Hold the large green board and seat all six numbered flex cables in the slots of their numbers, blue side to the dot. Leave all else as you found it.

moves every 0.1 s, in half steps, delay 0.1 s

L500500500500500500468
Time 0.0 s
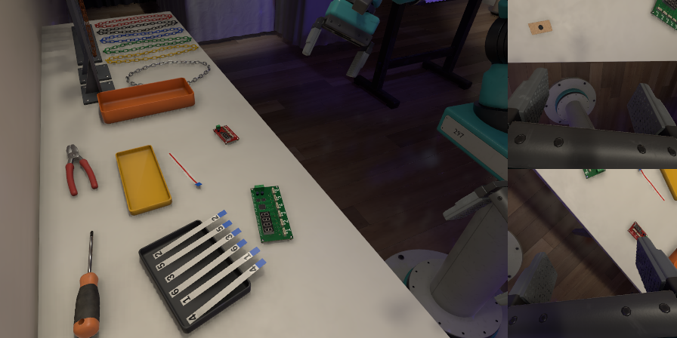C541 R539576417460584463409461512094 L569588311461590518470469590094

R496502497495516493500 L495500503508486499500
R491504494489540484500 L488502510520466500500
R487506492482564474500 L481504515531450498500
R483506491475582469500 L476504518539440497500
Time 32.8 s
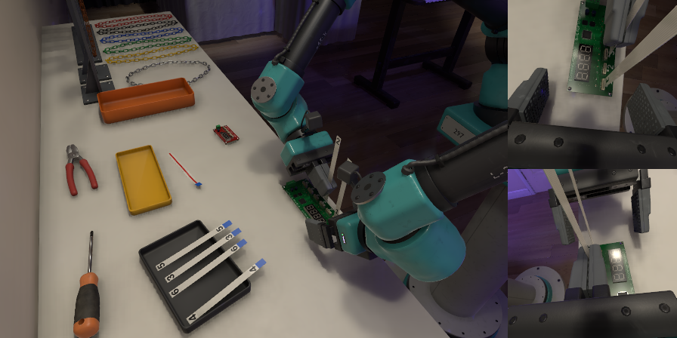C541 R537615365540541418410499456000 L538623354466562571590500543093

R509520483 L493518517500500500460
R505514493 L497506506500500500460
R501508496
hold
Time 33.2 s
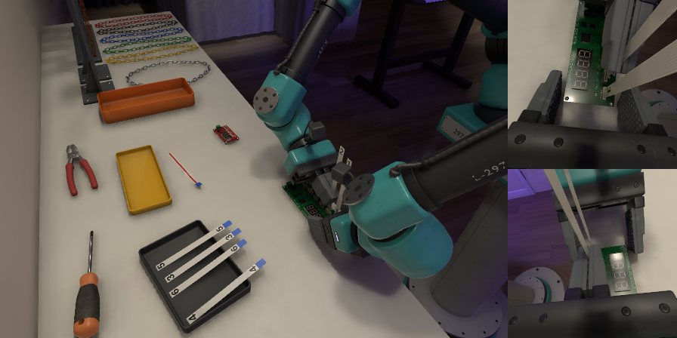C541 R538619362540540418410500456000 L537626357466562571590500543062

R500500500
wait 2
R500502500
hold
R500506500
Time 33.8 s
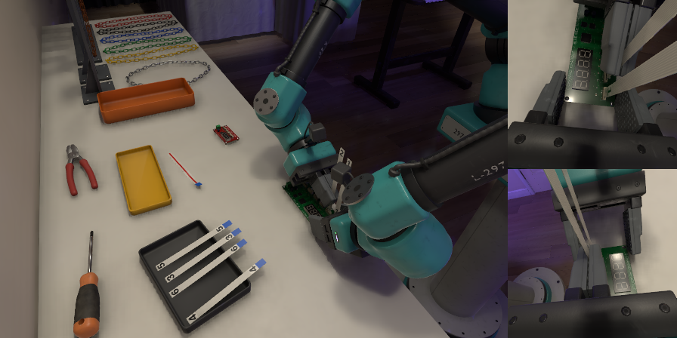C541 R538619362540540418410500456000 L537626357466562571590500543059

R500508500
hold
hold
hold
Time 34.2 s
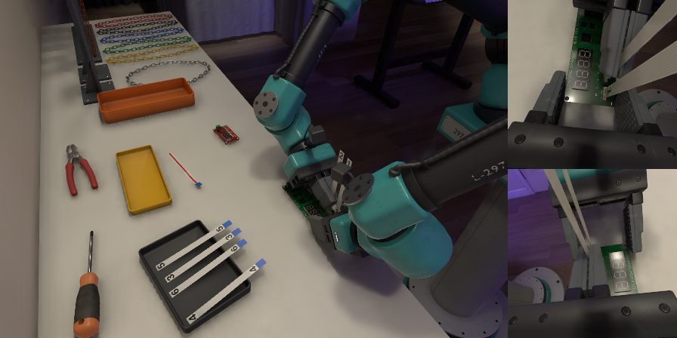C541 R538620362540540418410500456000 L537626357466562571590500543059

R500504500
R500508500
R500510500
hold
hold
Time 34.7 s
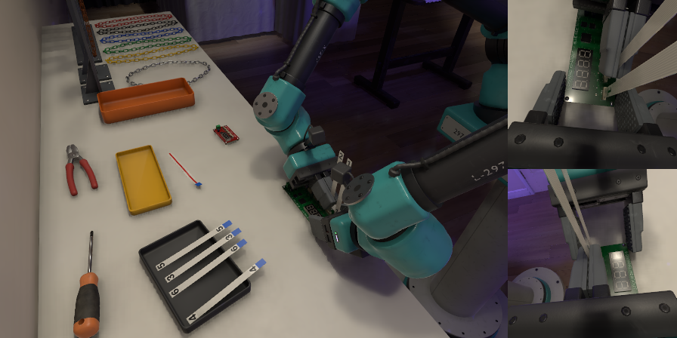C541 R538621362540540417410499456000 L537626357466562571590500543059

R500504500
hold
hold
hold
R500500500
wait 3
R500500500500500500510 L500500498502500500510
R500500500500500500508
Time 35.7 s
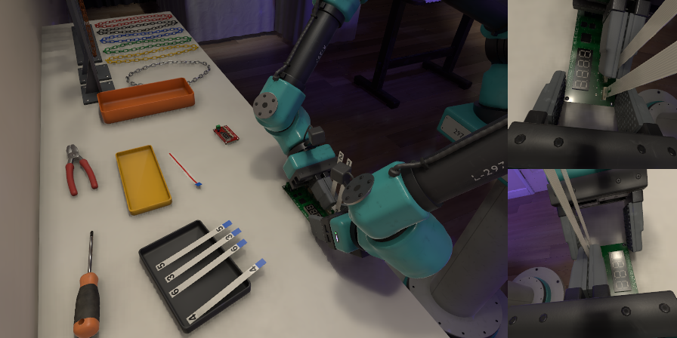C541 R538621362540540418410500456000 L537626357466562571590500543059

L500500500500500500500
hold
R497500504 L503498496
R494498513 L506494487
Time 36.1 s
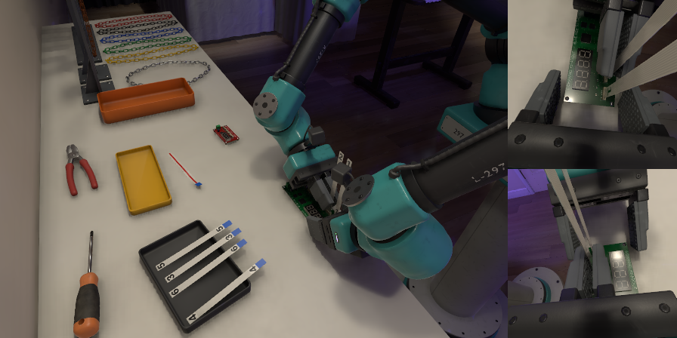C541 R538621362540540418410500456006 L537626357466561571590500543069

R490494523 L510488477
R486492530 L513484472
R487492528 L513486474
R493496515 L509492485
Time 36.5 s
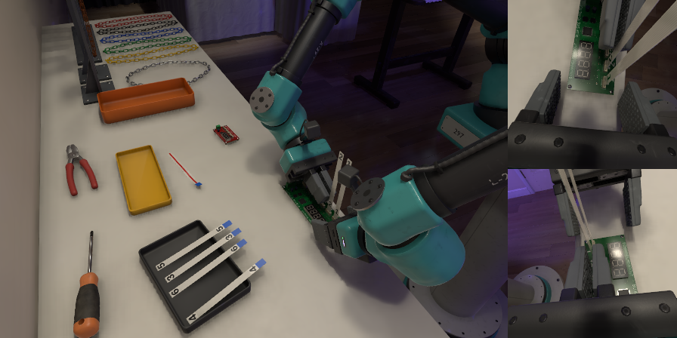C541 R536620366540540418410500457006 L539624353466561571590500543069

L503498496
R500500500
hold
R496490501500500500514 L497496495500496500460
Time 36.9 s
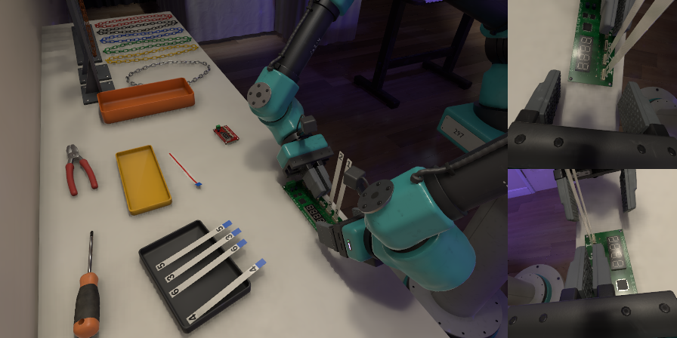C541 R535619368540540418410500456006 L540622351466561571590500543069

R485468505500500498500 L489482482502488500460
R470448509504504487500 L481470468502474500460
R451438513509508463500 L474464463502452500460
R440444515515512442500 L471462460504434501466
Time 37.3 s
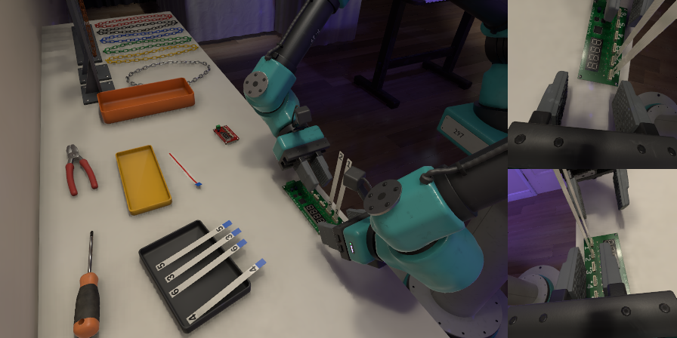C541 R532613369540540418410504457020 L537619347459561568586500551049

R440462515517514432500 L467464459502426498500
R443474512517514430500 L459466460495426493500
R447480511517514432500 L446472474482434489500
R450480509514512435500 L441480487474440485500
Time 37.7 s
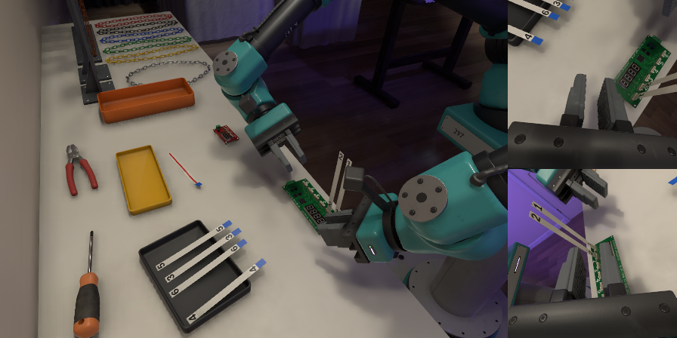C541 R519604372549528418419550469020 L530611339432562539548498587015

R455484510512512443500 L442490504474450489500
R460486509511510451500 L449498513477458494500
R462486507511510453500 L452502518479458494500
R458484507511510449500 L452504520492450488500
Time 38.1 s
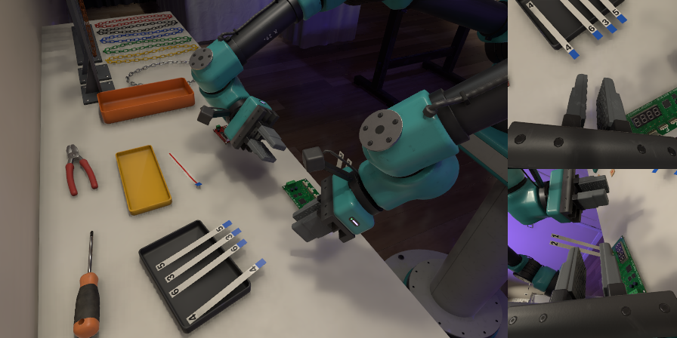C541 R509600375551515416446582482020 L518609339430572500512512598015

R454482508512512443500 L453506524505442483500
R456484508512512447500 L455510526516438481500
R464488508510510457500 L456510529522440478500
R475492506508506469500 L460510529527446474500
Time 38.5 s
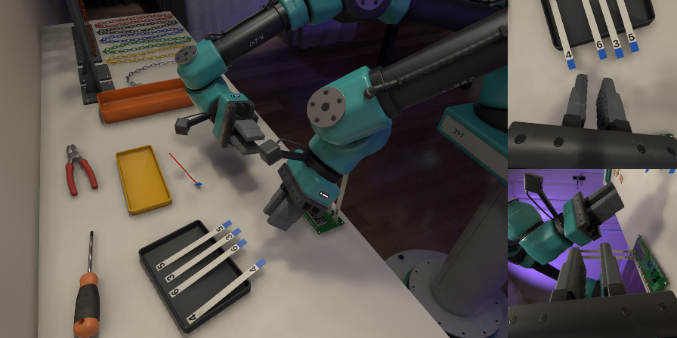C541 R500596376548504413480598493020 L508611343446580474473512595015

R483494505506504479500 L464510530529456477500
R490496500502502488500 L467516524526468482500
L472522519518480489500
L484528511509490496500
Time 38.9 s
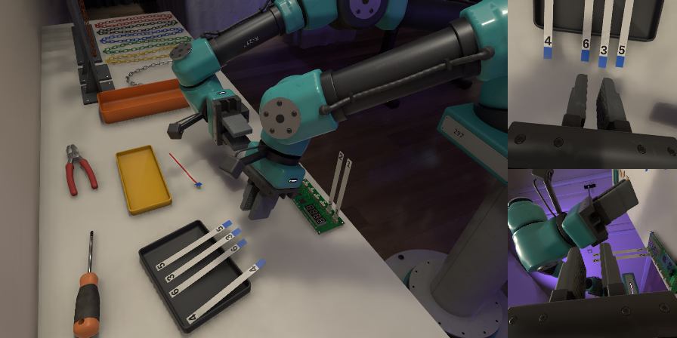C541 R496595377546499411498600498020 L500613349469592477443502582015

L493528503
L498518500
hold
L500500500
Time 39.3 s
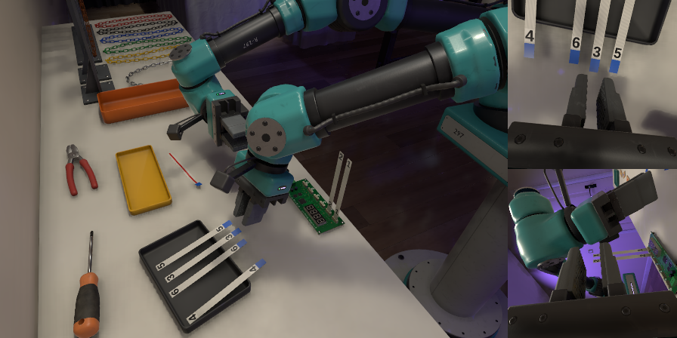C541 R496595377546499411498600498020 L498618351472594479440500580015

hold
L500502498
L498520498
L498540498
L498540498500502500500
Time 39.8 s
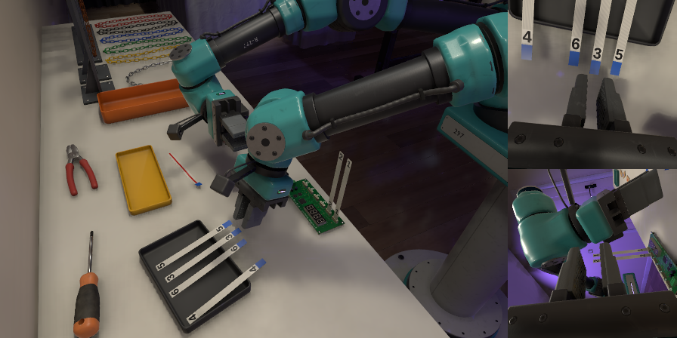C541 R496595377546499411498600498020 L498621350472594479440500580015

L496526497
L496510497500500500500
hold
hold
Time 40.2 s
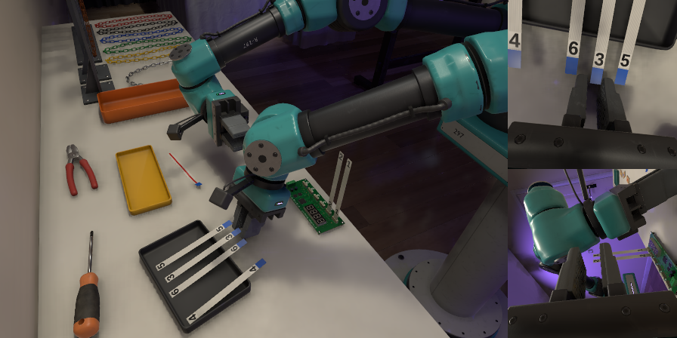C541 R496595377546499411498600498020 L497626350472594480440500580015

hold
L502500500500500500497
hold
L500500500
L498500500500500500497
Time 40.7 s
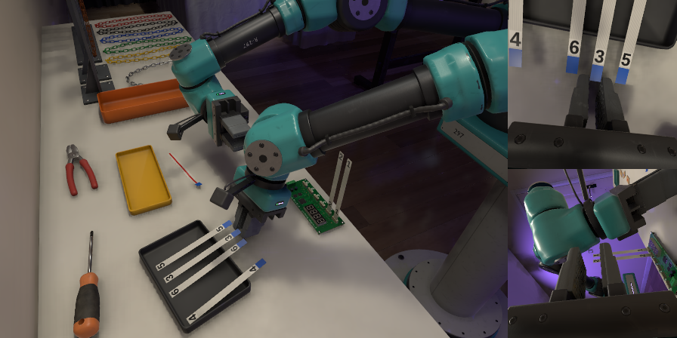C541 R496595377546499411498600498020 L497626350472594480440500580012

hold
hold
L502494500
L502480500
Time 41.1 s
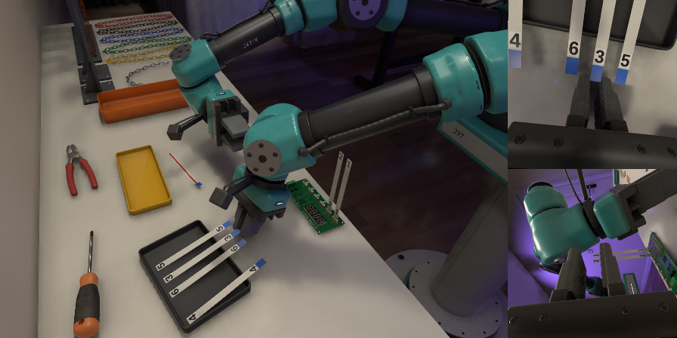C541 R496595377546499411498600498020 L497626350472594480440500580011

L500456500497500504500
L500426498492502513500
R506498491 L511412494489512516500
R515498472 L537418488489534514500
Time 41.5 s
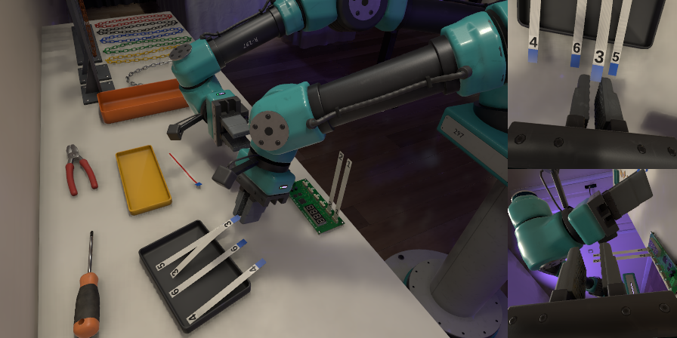C541 R496595377546499411498600498020 L498612349464590476443499582011

R527500444 L556436484494548509500
R539500420 L562454483499552504500
R545500409 L557472486500548500500
R542498414 L549478487500542500500
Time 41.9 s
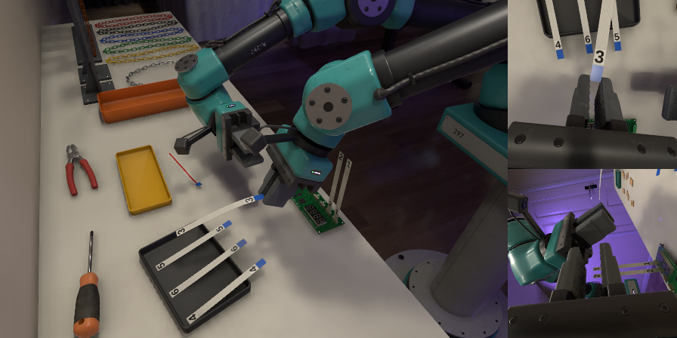C541 R503595363546499411498600498020 L509601346454588487472500596011

R531500432 L538484491500534498500
R515498452 L526490493502522498500
R505500464 L515494497502514500500
R503500464 L507498497
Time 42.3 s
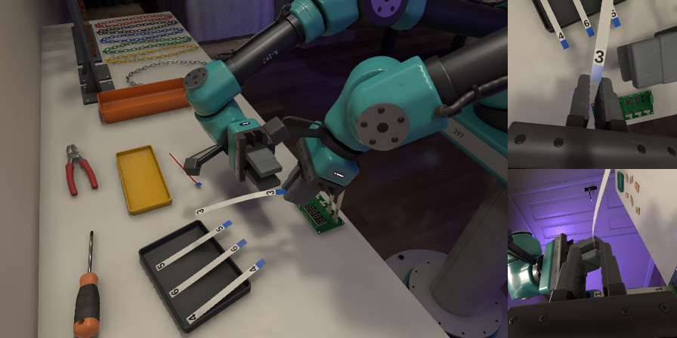C541 R508594350546499411498600498020 L516598345452588497494500600011

R502502466
R501500470 L500502500500500498500
R499500482500502500500
R499500492
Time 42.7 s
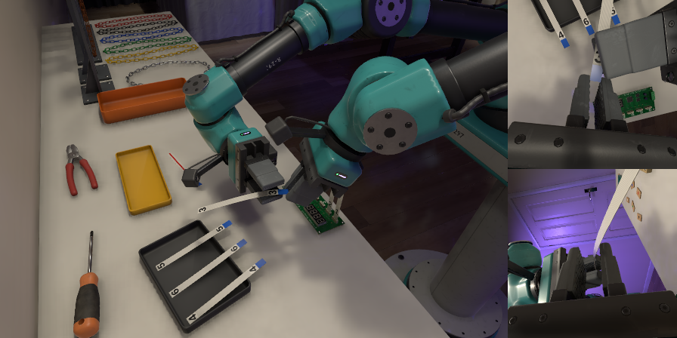C541 R508594343546499411498600498020 L517598344453588498495500600011

hold
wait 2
R498500500
R496500499
hold
